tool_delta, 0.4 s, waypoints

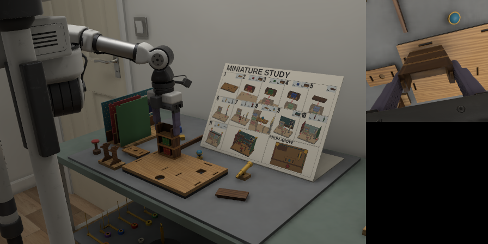R -79 424 1166, 0 100 -1, 71 -1 -70, 75. Base. Camera 543, -2 33 94, 100 7 0

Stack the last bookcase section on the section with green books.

R500500500500500500513 B500500500
